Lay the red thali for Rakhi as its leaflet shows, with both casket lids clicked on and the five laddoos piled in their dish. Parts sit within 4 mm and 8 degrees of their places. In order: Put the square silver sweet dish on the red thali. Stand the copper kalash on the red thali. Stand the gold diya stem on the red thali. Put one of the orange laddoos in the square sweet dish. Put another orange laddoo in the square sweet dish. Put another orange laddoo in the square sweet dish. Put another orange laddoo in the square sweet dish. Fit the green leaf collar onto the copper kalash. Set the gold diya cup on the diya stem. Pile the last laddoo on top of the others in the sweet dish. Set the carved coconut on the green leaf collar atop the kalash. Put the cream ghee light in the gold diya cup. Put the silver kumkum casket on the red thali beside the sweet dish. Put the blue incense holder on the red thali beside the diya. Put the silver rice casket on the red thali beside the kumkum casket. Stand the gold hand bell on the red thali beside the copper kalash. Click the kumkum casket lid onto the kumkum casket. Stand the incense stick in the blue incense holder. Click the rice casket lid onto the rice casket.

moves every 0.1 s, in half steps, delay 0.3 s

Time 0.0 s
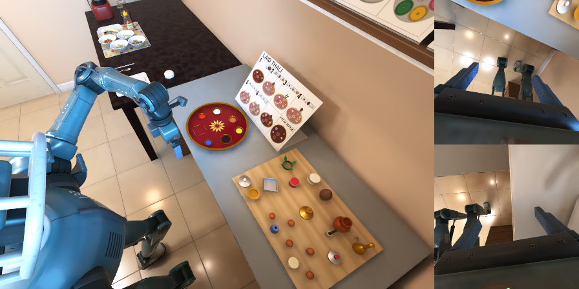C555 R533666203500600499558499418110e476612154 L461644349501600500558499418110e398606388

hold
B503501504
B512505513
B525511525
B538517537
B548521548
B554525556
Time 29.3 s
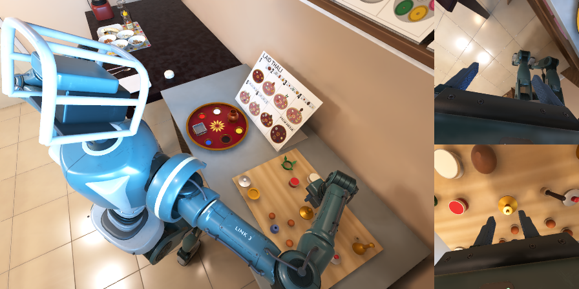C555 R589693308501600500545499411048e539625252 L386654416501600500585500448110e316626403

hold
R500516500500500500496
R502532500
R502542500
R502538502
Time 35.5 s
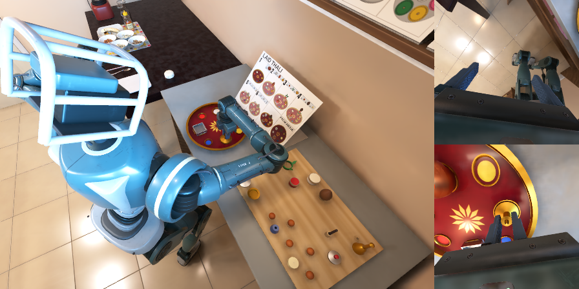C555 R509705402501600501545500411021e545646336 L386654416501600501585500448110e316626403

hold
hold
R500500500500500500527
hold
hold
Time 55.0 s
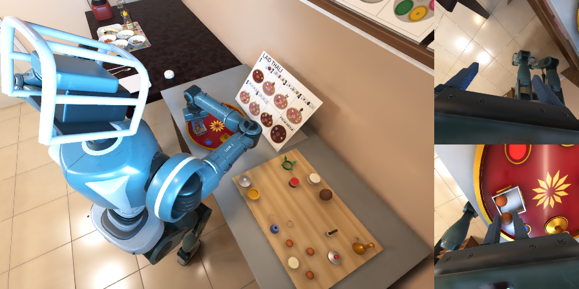C555 R474701413501600501596499529025e527644359 L386654416501600500585500448110e316626403

R500510502
R498518502
R498522500
R500520500
R500516500
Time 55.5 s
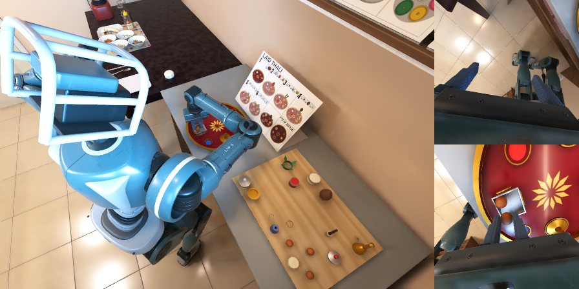C555 R474702413501600501596499529025e527645359 L386654416501600500585500448110e316626403

R500512502
hold
R500502500
hold
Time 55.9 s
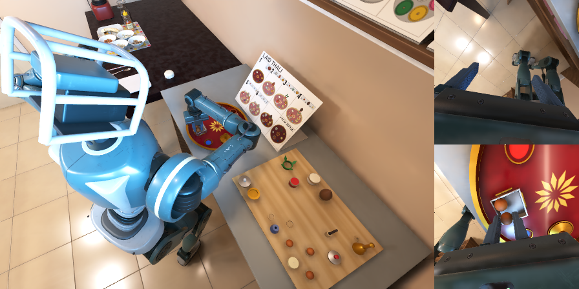C555 R474706413501600501596499529025e526646359 L386654416501600500585500448110e316626403

hold
R500500500500500502523
hold
hold
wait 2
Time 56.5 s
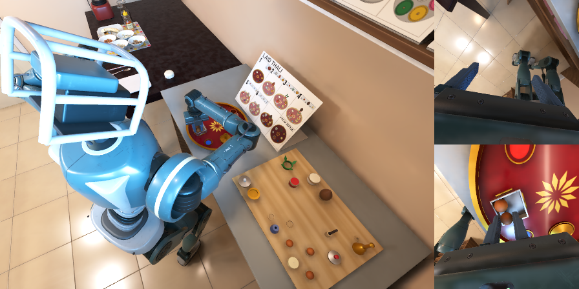C555 R474706413500600501596500529030e526647359 L386654416501600500585500448110e316626403

hold
R502490498
R503472494
R517460478500504500500e524474487
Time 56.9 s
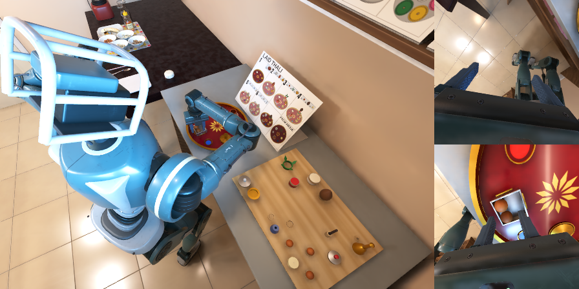C555 R474706413500600501596500529048e526647359 L386654416501600500585500448110e316626403

R537460453500508498500
R557468430500514498500
R567476417500518500500
R572484412498522500500
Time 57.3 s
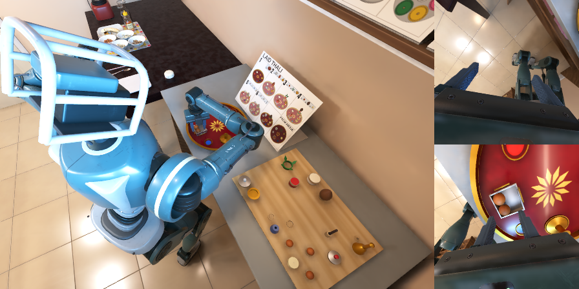C555 R477700408500600501596499526048e532643355 L386654416501600500585500448110e316626403

R574488410498524500500
R576492412498524500500
R576494412498526500500e551488388
R576496412498528500500e541484385
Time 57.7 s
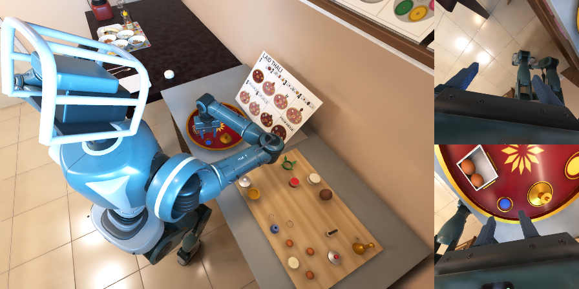C555 R492695391501600501599499512048e546641337 L386654416501600500585500448110e316626403

R576496412498530500500e532482379
R576496412498530500500
R576496412500532500500
R576494412500532500500
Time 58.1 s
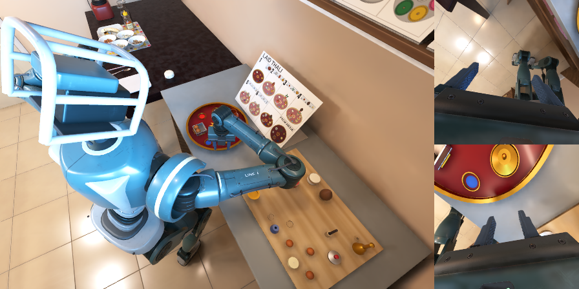C555 R508694373501600501600499492048e554638313 L386654416501600500585500448110e316626403

R576492412498532500500
R573490414498532500500
R573490414498532500500
R574488412500532500500
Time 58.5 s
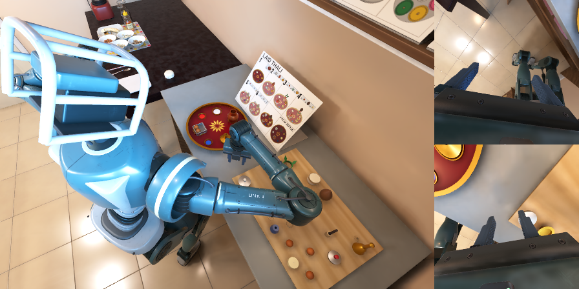C555 R526693352501600500594500467048e555634286 L386654416501600500585500448110e316626403

R574488412500532500500
R572490412500532500500
R572492412498532500500e444480417
R570496411498530500500
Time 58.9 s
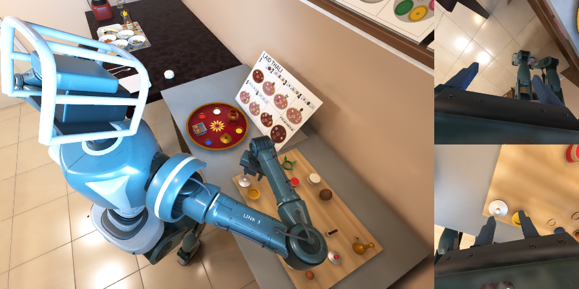C555 R539690336500600500586500449048e546628261 L386654416501600500585500448110e316626403

R570498411500530500500
R570502407500528500500
R568504407500528500500
R566506407500526500500e457490465
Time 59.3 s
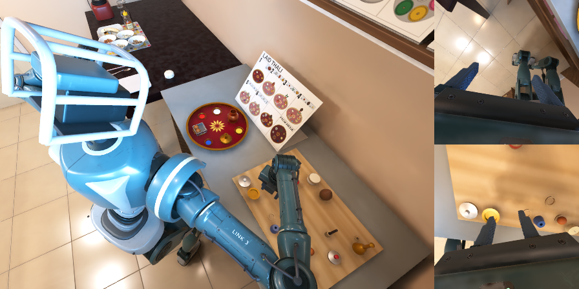C555 R556689315500600500570500429048e534623246 L386654416501600500585500448110e316626403

R564508406498526498500e464496472
R564510406498524498500e469496477
R563514404500522500500e478496485
R556518409500518500500e485500490
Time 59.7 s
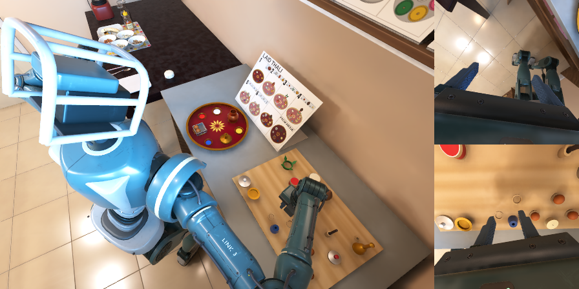C555 R568691298500600500558500418048e524621238 L386654416501600500585500448110e316627403

R551522419500514498500
R538524435
R525524457
R513520478498502500500
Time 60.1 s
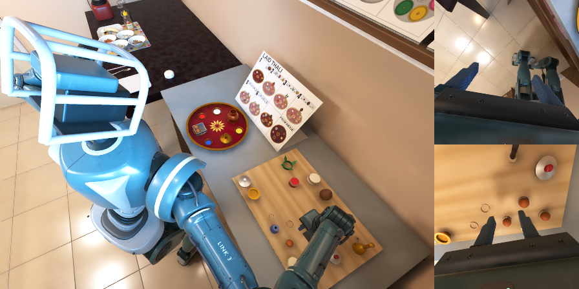C555 R580694279500600500546500411048e521621236 L386654416501600500585500448110e316626403

hold
hold
hold
hold
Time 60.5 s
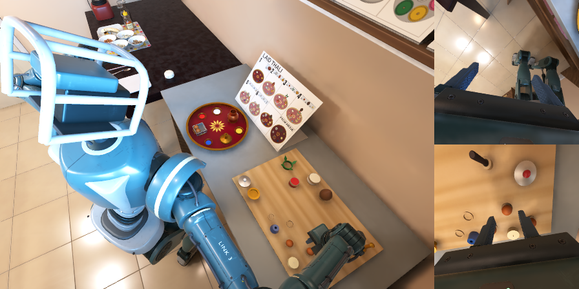C555 R583698273500600499545499411048e521621236 L386654416501600500585500448110e316626403

R500516500
R500530500
R500538500
R502534500
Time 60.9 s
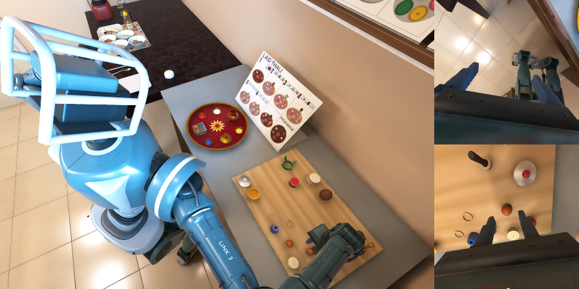C555 R583699273500600499545499411048e522621236 L386654416501600500585500448110e316626403

R500528500
R500520500
R500510500
hold
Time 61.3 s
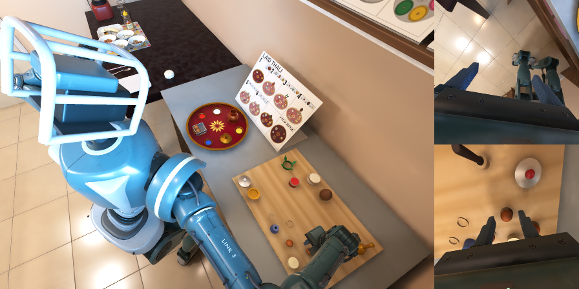C555 R583706273500600499545499411048e524622237 L386654416501600500585500448110e316626403

hold
R500500500500500500475
hold
hold
hold
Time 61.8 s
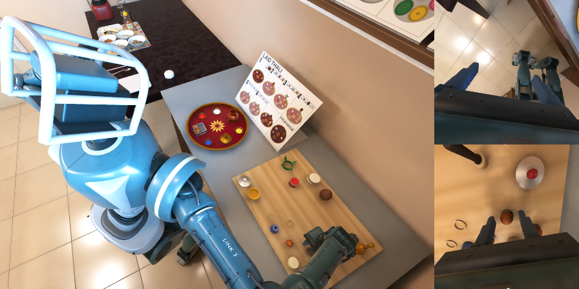C555 R583707273500600499545499411047e524622238 L386654416501600500585500448110e316626403

hold
hold
hold
hold
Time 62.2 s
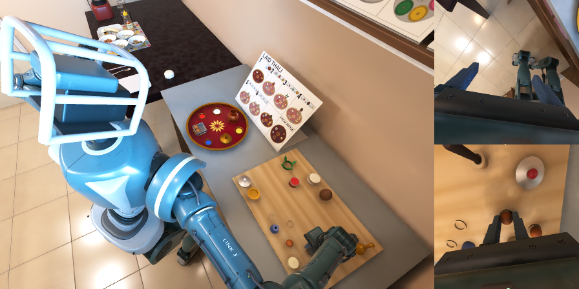C555 R583707273500600499545499411025e524622238 L386654416501600500585500448110e316626403

R497482506
R492464515
R477460543e493500495
R461466571
R450474590
R446480593
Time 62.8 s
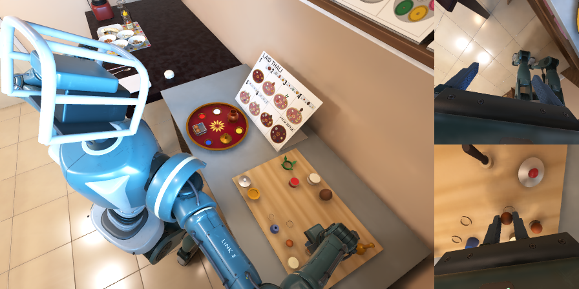C555 R581702277501600499545499411025e523621237 L386654416501600500585500448110e316626403

R443486597500502502500
R441490596e531510523
R439494596e535516525
R437494596502502500500
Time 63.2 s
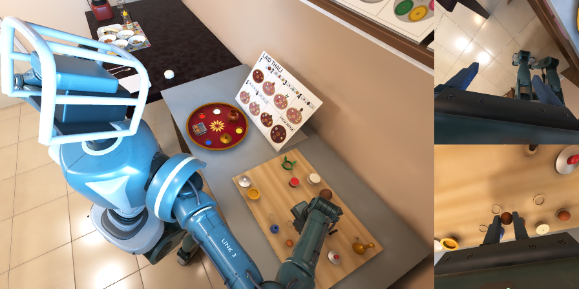C555 R570697296501600499544499410025e526621239 L386654416501600501585500448110e316626403

R435494596
R434498593500502500500
R434496591
R434496589500502500500
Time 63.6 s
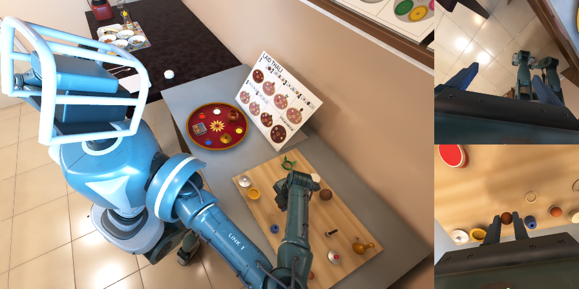C555 R557696316501600500543499410025e534624246 L386654416501600500585500448110e316626403

R432492591
R430492591500502502500
R432490589
R430490589500502500500
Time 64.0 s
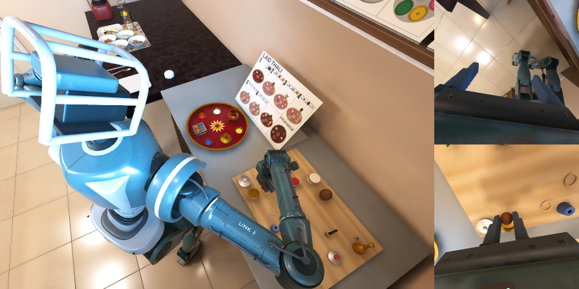C555 R543695336501600500542499409025e546628261 L386654416501600500585500448110e316626403

R430490589e533516616
R430492589502502500500e523510621
R430492589502502500500
R430494589
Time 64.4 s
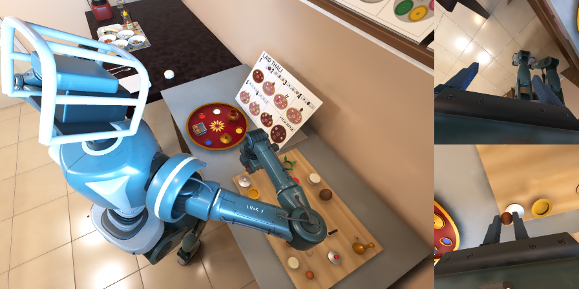C555 R529693354501600500541499409025e554633284 L386654416501600501585500448110e316626403

R428498588500502500500
R428500588e484508623
R428502588502502500500
R430504589502502500500
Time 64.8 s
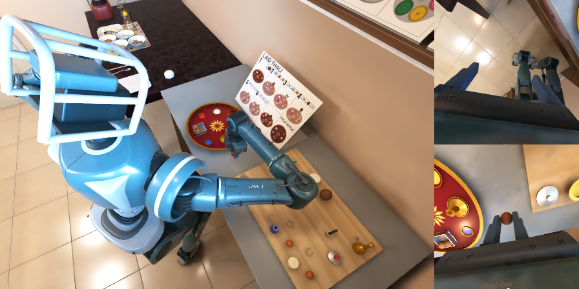C555 R512692375501600500539499408025e555636310 L386654416500600500585500448110e316626403

R430506589
R430510589
R432514589502502500500
R432518589
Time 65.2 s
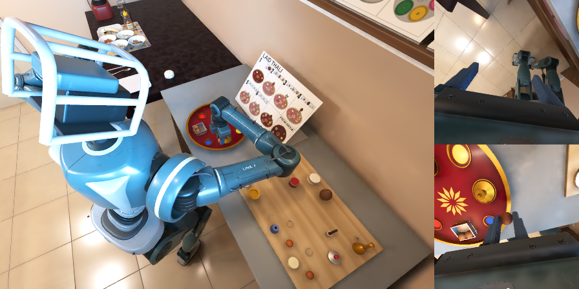C555 R499693391501600500538500408025e548638334 L386654416501600501585500448110e316626403

R439522582e436504577
R449524571e443506560
R467524548
R482524528
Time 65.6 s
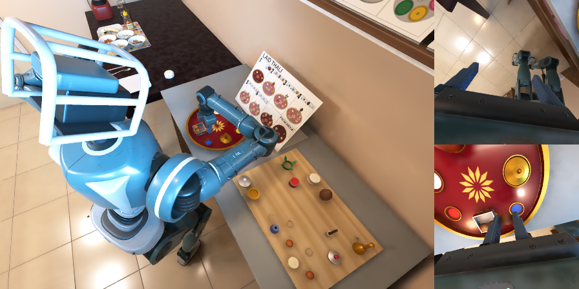C555 R485696409501600500537500407025e535640353 L386654416501600501585500448110e316626403

R494516511
hold
R500502500
hold
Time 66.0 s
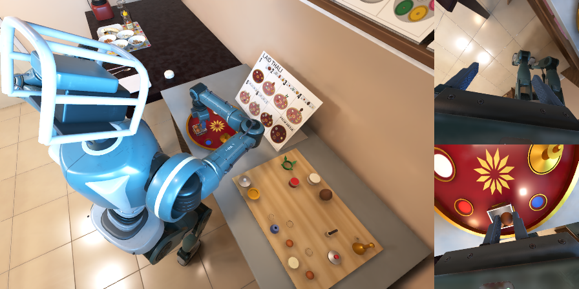C555 R480700416501600501537500407025e528642358 L386654416501600500585500448110e316626403

hold
R500510500
R500518498
R500522498
R500518500
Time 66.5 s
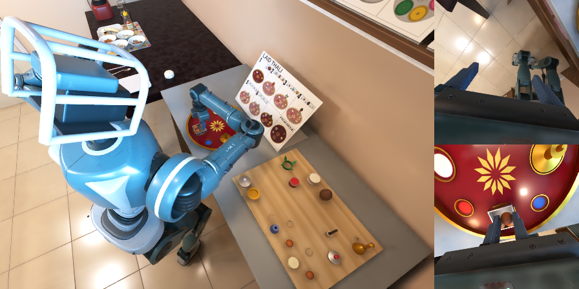C555 R480701416501600501537501407025e528642358 L386654416501600500585500448110e316626403

R500516502
R500512502
R500508500500502502500
hold
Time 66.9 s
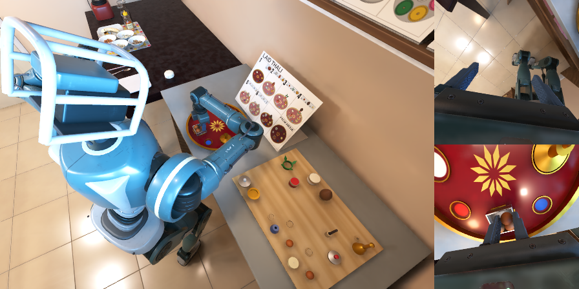C555 R480705416501600501538501407025e528644358 L386654416501600500585500448110e316626403

R500500500500500500500
hold
R500498500500500500523
hold
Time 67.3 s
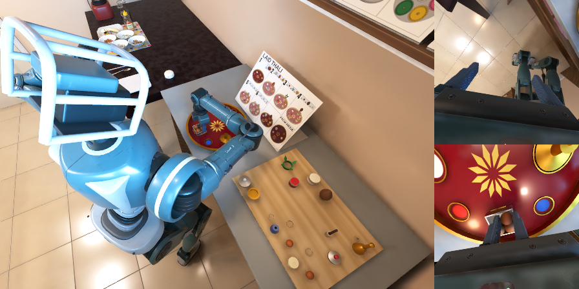C555 R480706416501600501537501407025e528645358 L386654416501600500585500448110e316626403

hold
hold
hold
hold
